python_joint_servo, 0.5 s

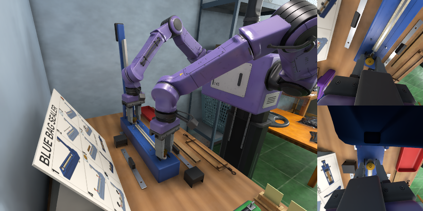R joints 134 4 18 89 -5 -57 116, 549 -155 890, 0 0 -100, -98 -22 0, 33. L joints 127 11 33 87 -23 -64 -15, 546 119 888, 0 0 -100, -95 -31 0, 33. Torso joints 705. Base. Camera 788 493 1231, -46 -81 -37, -87 49 3
right.servo_j([2.332, 0.063, 0.312, 1.553, -0.092, -0.987, 2.030])
right.gripper.move(0.033)
left.servo_j([2.216, 0.193, 0.571, 1.525, -0.409, -1.110, -0.255])
left.gripper.move(0.033)
torso.move(0.705)
base.move(0.000, 0.000, 0.000)

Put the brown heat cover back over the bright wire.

right.servo_j([2.387, 0.101, 0.337, 1.588, -0.111, -1.034, 1.940])
left.servo_j([2.272, 0.210, 0.581, 1.555, -0.382, -1.150, -0.255])
